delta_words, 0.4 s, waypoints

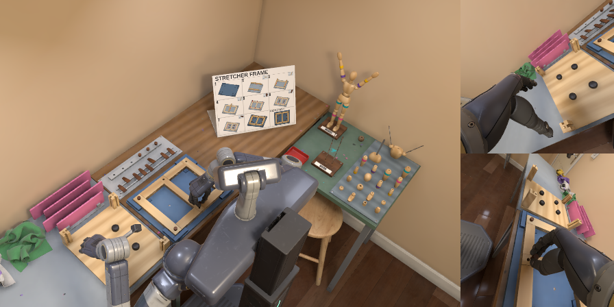R 9 1511 1028, 1 100 0, -87 1 -50, 6, tips 15 35 124, 24 54 125, 6 58 125, -11 42 56, -22 42 51. L -304 1368 698, 0 100 0, 76 0 -64, 96, tips 15 12 123, 21 -106 124, 4 -106 125, -13 -107 122, -28 -104 102. Base. Camera 1571, 7 76 65, 100 -9 0

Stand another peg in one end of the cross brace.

R right 1 down 7 tipaway 1 tipleft 2 close 6t501511497i499496498m499494498r500500500l501499500 L right 0 B500500500
